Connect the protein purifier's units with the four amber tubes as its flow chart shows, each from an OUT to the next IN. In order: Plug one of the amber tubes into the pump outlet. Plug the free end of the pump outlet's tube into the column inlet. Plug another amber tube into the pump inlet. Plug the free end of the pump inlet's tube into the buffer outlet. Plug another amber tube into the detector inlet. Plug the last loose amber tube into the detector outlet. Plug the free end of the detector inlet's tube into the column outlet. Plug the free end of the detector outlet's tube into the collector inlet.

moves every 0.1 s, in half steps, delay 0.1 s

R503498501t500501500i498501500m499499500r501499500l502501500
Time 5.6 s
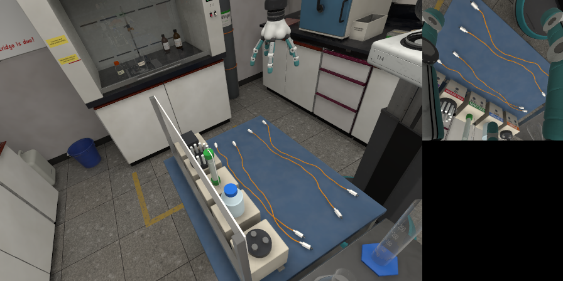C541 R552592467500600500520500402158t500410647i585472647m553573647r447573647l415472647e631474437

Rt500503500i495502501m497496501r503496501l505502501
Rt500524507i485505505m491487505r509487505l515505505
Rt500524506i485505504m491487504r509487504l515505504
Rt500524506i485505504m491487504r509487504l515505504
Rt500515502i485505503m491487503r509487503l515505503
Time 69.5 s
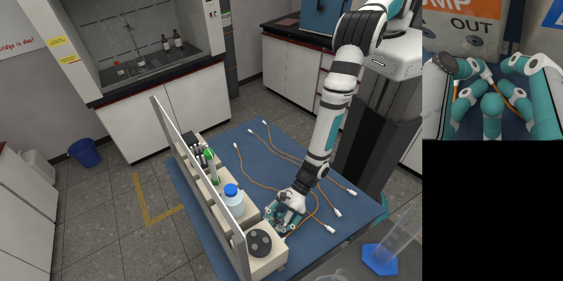C541 R525689342437561452503564576026t500472646i527491647m509511646r512483593l487495646e587555398

Rm498503501
Rm498504501l497503501
Rm495498500l503504500
hold
hold
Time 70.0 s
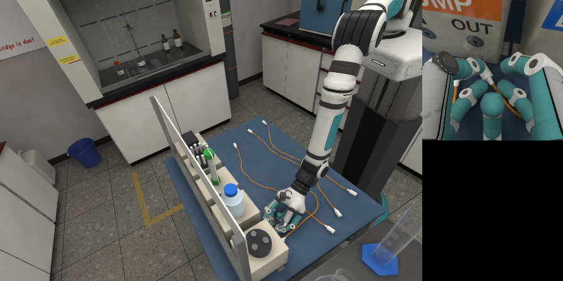C541 R525689342437560451503564576026t500472646i527491647m508511647r512483593l487496647e587554398

Rm495498499l503504499
Rm495498499l503504499
Rl503505499
hold
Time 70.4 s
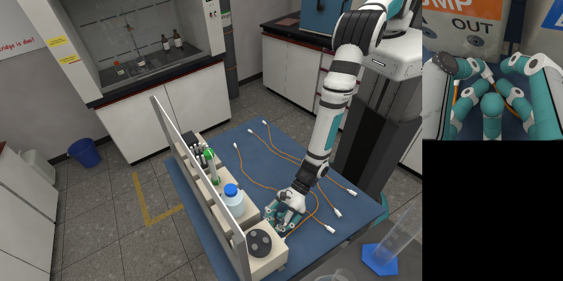C541 R525688342437560451502564576025t500472646i527491647m507510648r512483593l488496648e587554398

Rm495493496l508503496
Rm494492495
hold
Rm492494495
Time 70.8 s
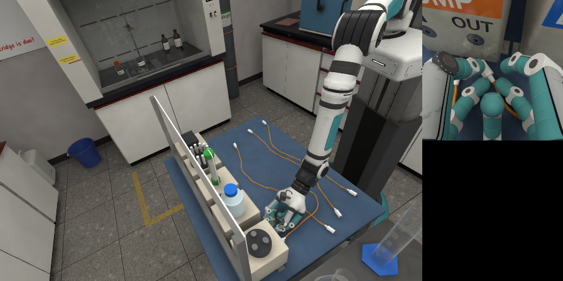C541 R525689342437561451503564577024t500472646i527491647m508508648r512483593l490495648e587555398

Rm491495495l506504497
Rm490495495
Rm489496495
R501488502
R503478503m489496494
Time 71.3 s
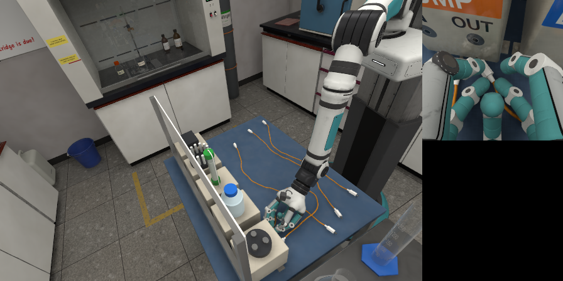C541 R525689342437561451502564577023t500472646i527491647m506508647r512483593l490495648e587554398

R503468503m494495496l507503496
R503468503m499495497
R503478503m503497499
Rm503498500
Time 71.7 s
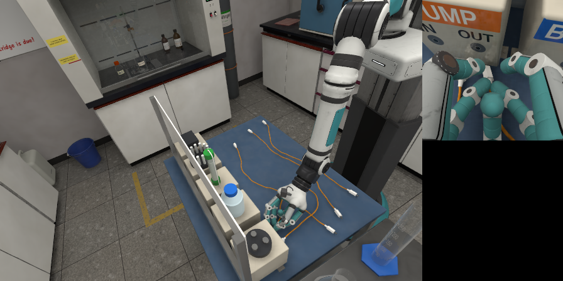C541 R526684342437561451503564577021t500472646i527491647m501507645r512483593l492496647e587549398

hold
hold
Rm501502501l501501499
Rm503504501l496500501
hold
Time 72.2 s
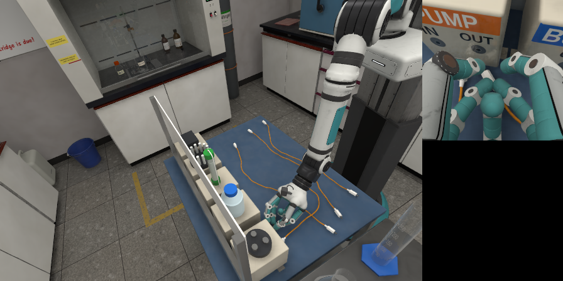C541 R526683342437561451503564577022t500472646i527491647m505507646r512483593l494497646e587548398

Rm502502500l495499501
hold
hold
hold
hold
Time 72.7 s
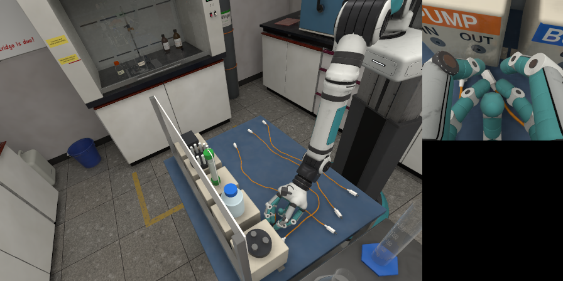C541 R526683342437561451503564577025t500472646i527491647m507510647r512483593l489496647e587548398

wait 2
R515496512498504501500
R526496521
R528496522500504500500
R523496518500504500500
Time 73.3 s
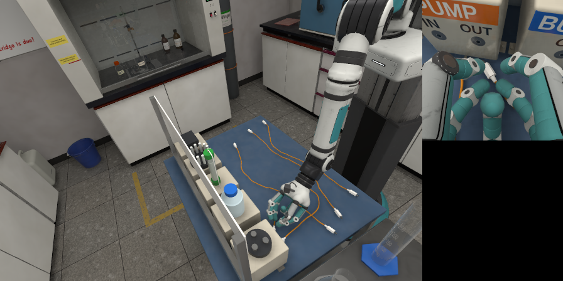C541 R529683345436560452504565576025t500472646i527491647m507510647r512483593l489496647e588547397

R512496511
hold
hold
hold
R493502498500486500500
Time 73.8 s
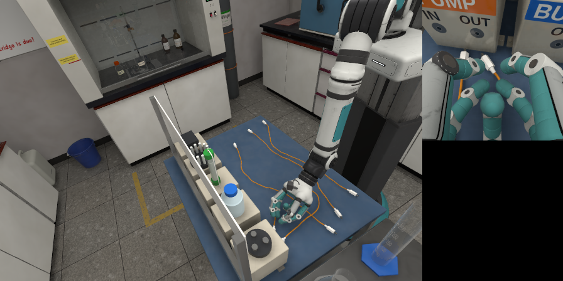C541 R531683347435560453505565576025t500472646i527491647m507510647r512483593l489496647e589546397

R484504495500472500500
R477506495500466500500
R479508494500466500500
R484514495500474500500
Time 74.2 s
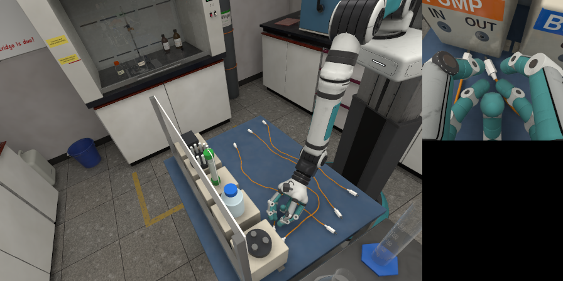C541 R528684345444560443493564576025t500472646i527491647m507510647r512483593l489496647e584548401

R488520496500484500500
R492518496499492503500
R497512499
R500504500
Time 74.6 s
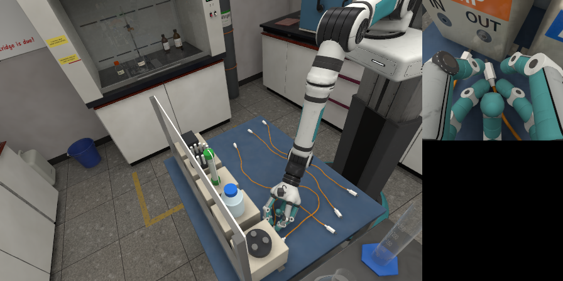C541 R525688343452560436482564574025t500472646i527491647m507510647r512483593l489496647e580553405

R501500502
Rl499500500
hold
Rm497497499l503502500
Rl504503499
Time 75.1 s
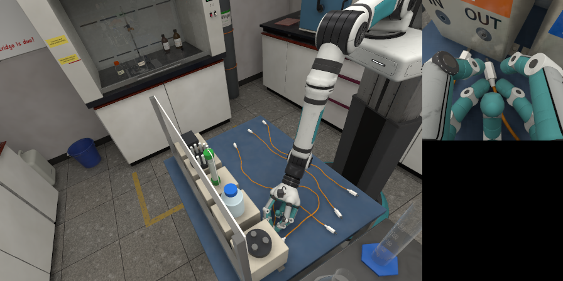C541 R525689343452560436482564574025t500472646i527491647m507509646r512483593l489496646e580555405

hold
Rm497497499l504503499
Rl503504499
Rl504504499
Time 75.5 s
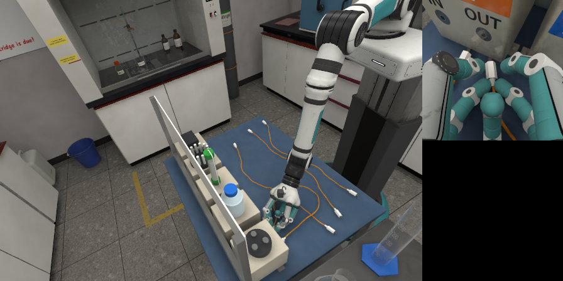C541 R525689343451560436482564574023t500472646i527491647m506508647r512483593l491497647e580555405

Rm496497499l506505497
Rm495496498l508506495
Rm494495497l507506495
Rm492493495l506506495
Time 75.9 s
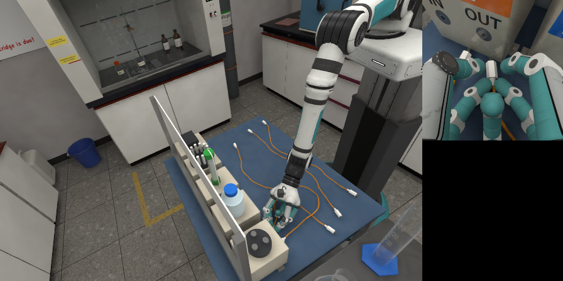C541 R525689343451560436482564574023t500472646i527491647m506508648r512483593l492497648e580555405

hold
hold
R503488503
R506478504
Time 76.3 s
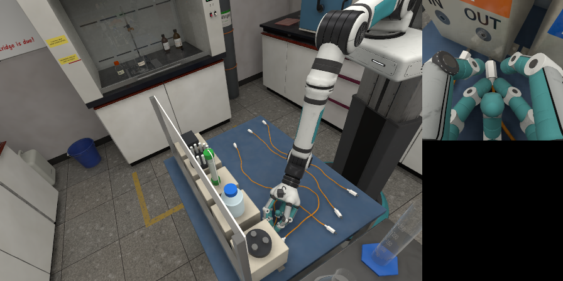C541 R525689343451560436482564574022t500472646i527491647m505507648r512483593l491497647e580555405

R508470504
R508470504
R505478503
hold
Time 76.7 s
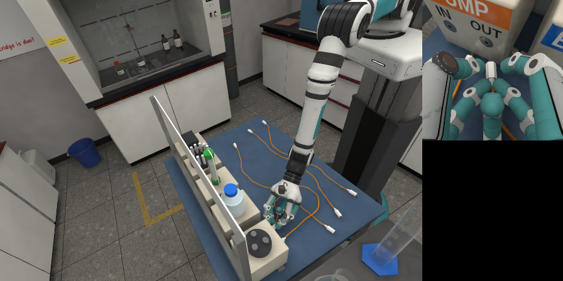C541 R526684343451560436482564574022t500472646i527491647m504507648r512483593l491497647e580549405

hold
hold
R513490502502510499500
R523482501502522499500
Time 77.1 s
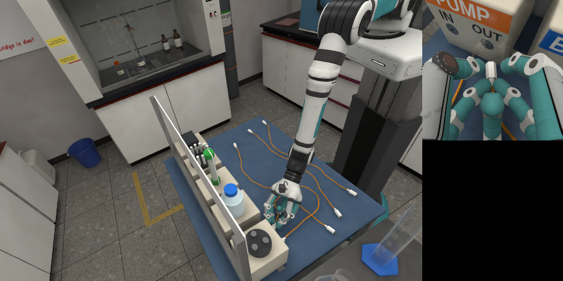C541 R526683344451560437482564575022t500472646i527491647m504507648r512483593l491497647e580548405

R529480499502530499500
R529480499501532502500
R530482496501534502500
R525482492501534502500
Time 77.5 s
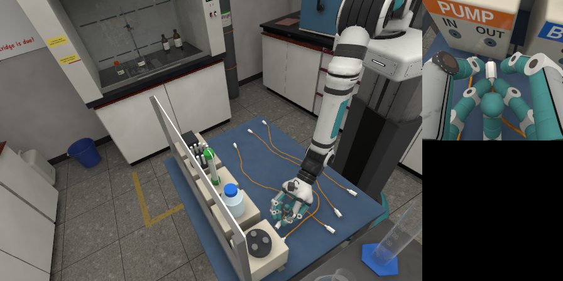C541 R532679343439560449499564577022t500472646i527491647m504507648r512483593l491497647e588544398

R514488485499532504500
R503494478497532505500
R496500480495526504500
R491502484495520504500
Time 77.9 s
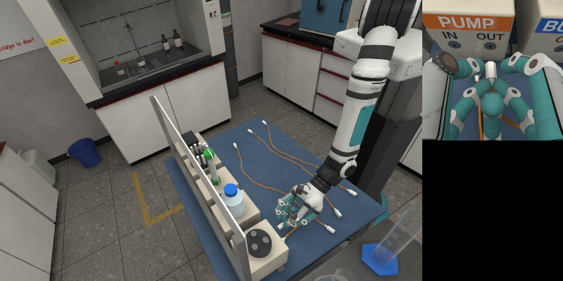C541 R534677339427558465516565575022t500472646i527491647m504507648r512483593l491497647e597544391

hold
R498498501498504501500
R501496502
hold
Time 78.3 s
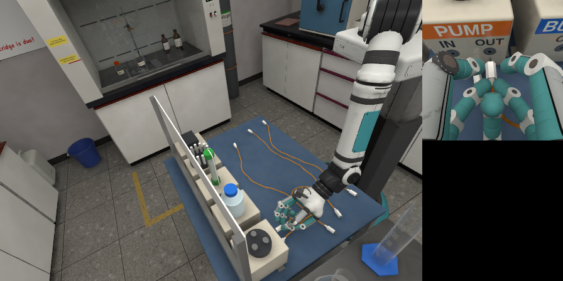C541 R532678338424557469520567572022t500472646i527491647m504507648r512483593l491497647e599547389

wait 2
R496498499
R490498495500502500500
R490498495
R493496498
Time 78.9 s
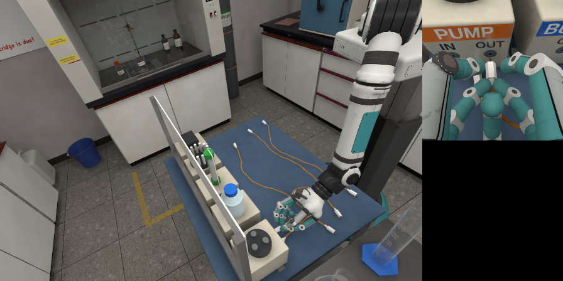C541 R531678337424557469520567572022t500472646i527491647m504507648r512483593l491497647e599548389

R494496500
R494496500
R494496500
R493496498
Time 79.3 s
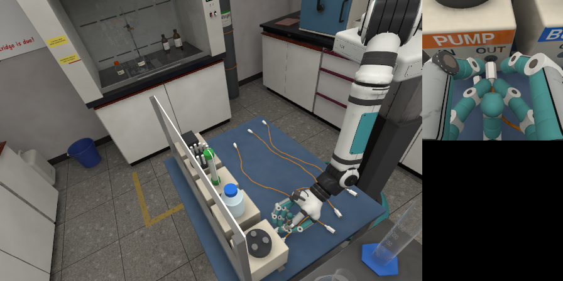C541 R529678336424557469521566572023t500472646i527491647m504508648r512483593l490498647e599548389

hold
hold
hold
R493494498
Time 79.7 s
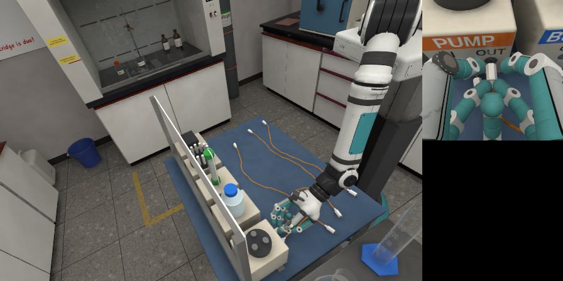C541 R529678336424557469521566572023t500472646i527491647m504508648r512483593l490500647e598548390

R489492497
R486492496
R487492494l506496497
Rm497494496l506496498
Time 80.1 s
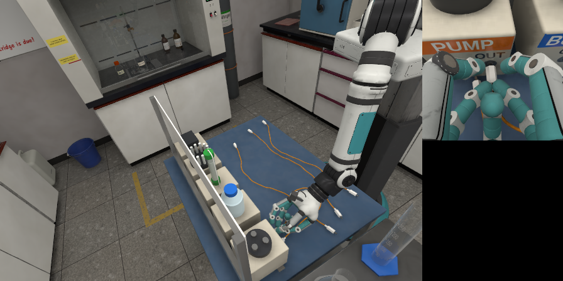C541 R528677336424557470521566572023t500472646i527491647m503509648r512483593l489502647e598548390

R490492495
Rm498493497l506498498
Rm499493497
Rl506499497
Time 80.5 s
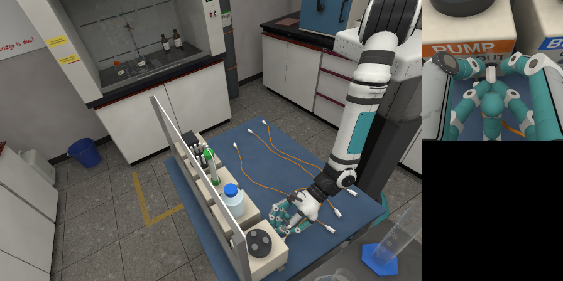C541 R527677335424558470521566572023t500472646i527491647m502509647r512483593l489500648e598548390

R488492496
R485490494
R485490494
R485490494
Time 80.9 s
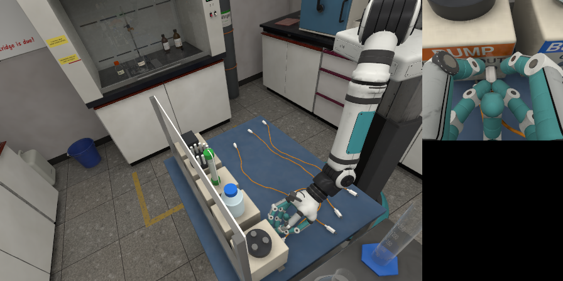C541 R526677335424558470521566572023t500472646i527491647m502508647r512483593l489500647e597548390

R485490494
R485492494
hold
hold
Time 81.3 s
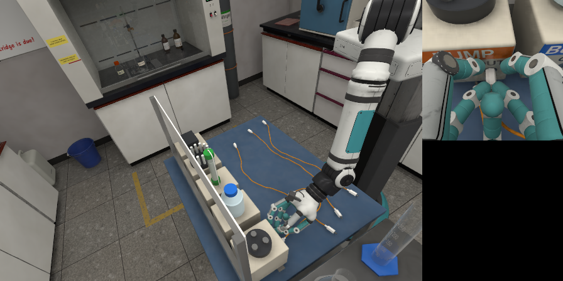C541 R526676335424558470521566572024t500472646i527491647m501510647r512483593l487501648e597547390

R492498496
R499502498
R504504501
R508506504
R508504504
